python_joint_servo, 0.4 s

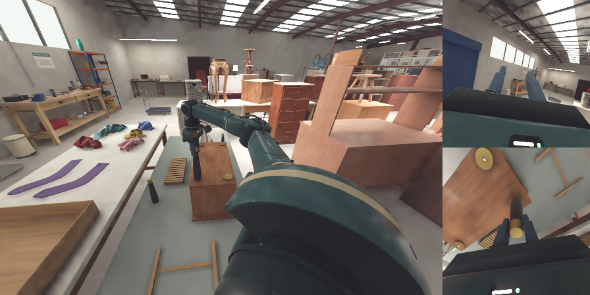R joints 86 65 -77 60 84 -98 163, 491 -551 423, -1 0 -100, -19 98 0, 27. L joints 75 68 -54 128 -9 -50 85, 521 260 784, 89 -9 46, -10 -100 0, 42. Torso joints 488. Base. Head -60 29. Camera 75 -79 783, 44 -76 -48, -87 -50 0
right.servo_j([1.503, 1.134, -1.350, 1.045, 1.462, -1.704, 2.848])
right.gripper.move(0.027)
left.servo_j([1.315, 1.188, -0.951, 2.233, -0.160, -0.868, 1.484])
left.gripper.move(0.042)
torso.move(0.488)
base.move(0.000, 0.000, 0.000)
head.move(-1.047, 0.499)

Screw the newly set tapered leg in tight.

right.servo_j([1.483, 1.137, -1.321, 1.065, 1.445, -1.706, 1.997])
right.gripper.move(0.038)
head.move(-1.044, 0.499)
